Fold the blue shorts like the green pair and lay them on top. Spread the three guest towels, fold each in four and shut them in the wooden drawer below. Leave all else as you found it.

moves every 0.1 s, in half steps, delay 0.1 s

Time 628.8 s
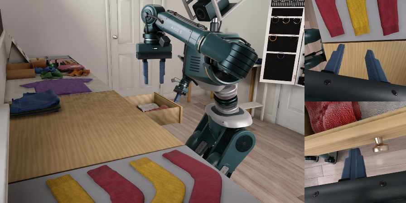C517 R536651706456584469457511589000e602553686 L499556477500600500401500483041e557531438

R493498496500502500500
R491498496
R491500496
R490500493
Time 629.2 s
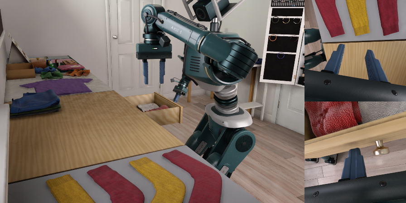C517 R534650705456584469457511590000e601553686 L499556477500600500401500483041e557531438

R490500493
R489500495
R484500495
R481500492500500500500
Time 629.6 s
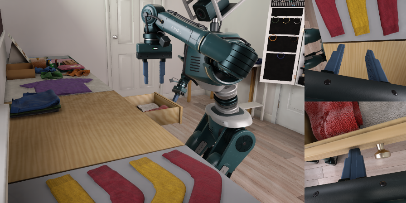C517 R532650704456584469457511590000e601553686 L499556477500600500401500483041e557531438

R481500492e489492509
R479500491
R478500490
R476500489
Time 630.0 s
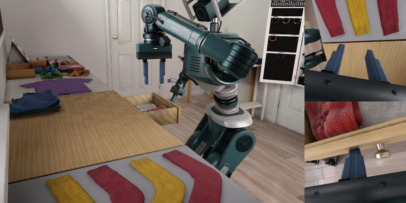C517 R529650702456585469457511590000e599552688 L499556477500600500401500483041e557531438

R476500489
R474500488
R473500490
R472500489
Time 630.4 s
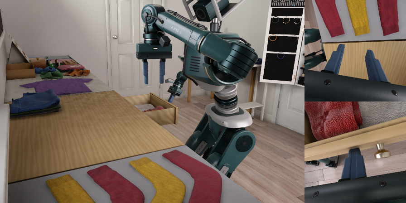C517 R524650700456585469458511590000e596551690 L499556477500600500401500483041e557531438

R470500487
R470500487
R470498487
R468498486
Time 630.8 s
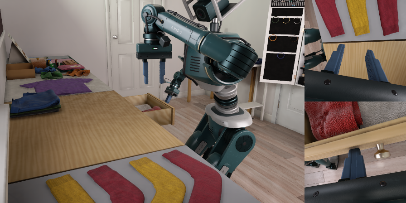C517 R519651698457585469457511590000e593551692 L499556477500600500401500483041e557531438

R467498485
R467500485
R467500485
R465500484
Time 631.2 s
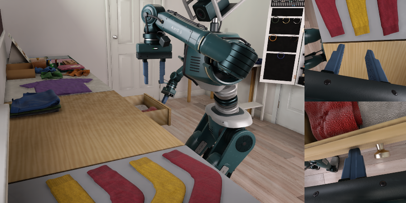C517 R513651695457585469457511590000e589551695 L499556477500600500401500483041e557531438

R465500484
R465500484
R465500484
R465500484
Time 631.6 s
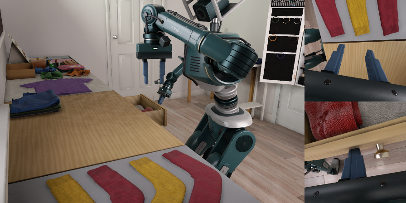C517 R506651691456585469457511590000e583550697 L499556477500600500401500483041e557531438

R465498484
R463498483e465492513
R462498485e460490514
R462498485e465498510
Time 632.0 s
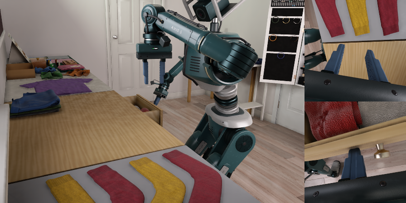C517 R499651688457585469458511590000e576549700 L499556477500600500401500483041e557531438

R464498486e468500508
R465500484
R465500484
R465500484
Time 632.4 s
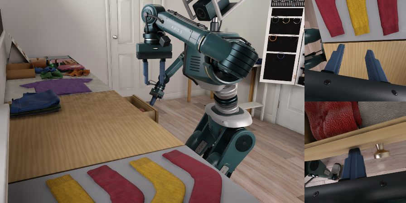C517 R493651685457585469457511590000e568548702 L499556477500600500401500483041e557531438

R465498484
R467498485
R468498486
R469498489
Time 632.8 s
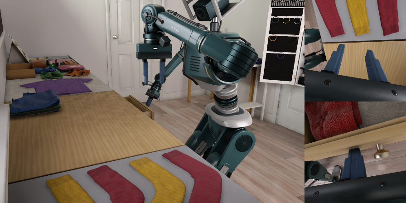C517 R486651682457585469457511590000e561548703 L499556477500600500401500483041e557531438

R469498489
R469498489e462492504
R470498487
R472498489
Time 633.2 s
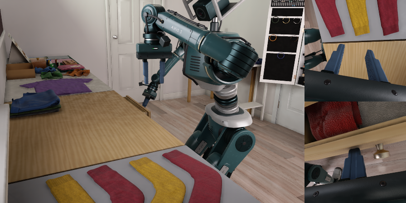C517 R481651679457585469457511590000e554547703 L499556477500600500401500483041e557531438

R473498490
R475498491
R475498491
R477498492
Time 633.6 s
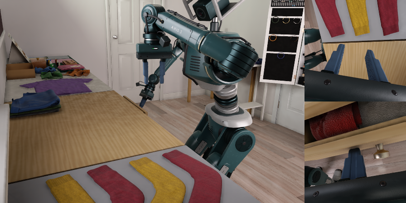C517 R476651677457585469457511590000e549547703 L499556477500600500401500483041e557531438

R477498492502500501500
R477498492
R477498492
R478498493
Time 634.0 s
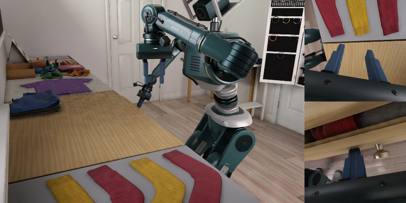C517 R473651675457585469457511590000e545547703 L499556477500600500401500483041e557531438

R484498495
hold
hold
hold
R491498499
